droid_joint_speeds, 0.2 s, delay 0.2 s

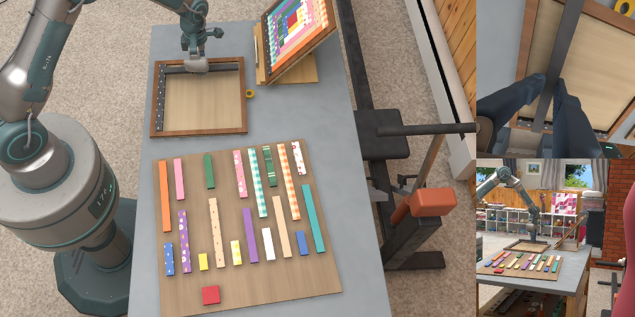R joints -54 41 100 -4 41 -136, 370 441 50, 2 -6 -100, 22 -97 6, 19. Torso joints 220. Base. Camera 693 -458 1163, -12 47 -88, 98 18 -4

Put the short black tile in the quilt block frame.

[-0.01, 0.05, -0.01, 0.00, -0.04, 0.01, 0.85, 0.000, 0.000, 0.000, 0.00]
